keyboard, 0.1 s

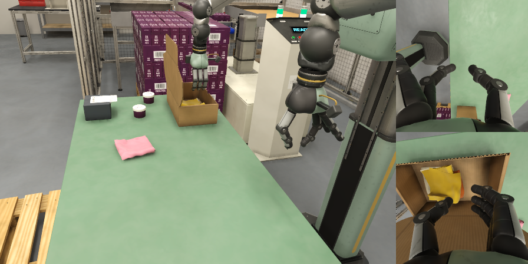R 14 432 1231, -3 100 7, 25 8 -96, 35, tips 0 -27 145, 23 26 147, 0 26 146, -23 26 147. L 256 347 606, 1 100 -1, -96 1 -26, 24, tips 0 22 145, 23 -103 129, 0 -20 147, -23 -102 129. Base. Camera 587, 2 48 88, 100 -4 0

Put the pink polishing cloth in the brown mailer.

R> d5 r1 s19 k1 z8 L> x1
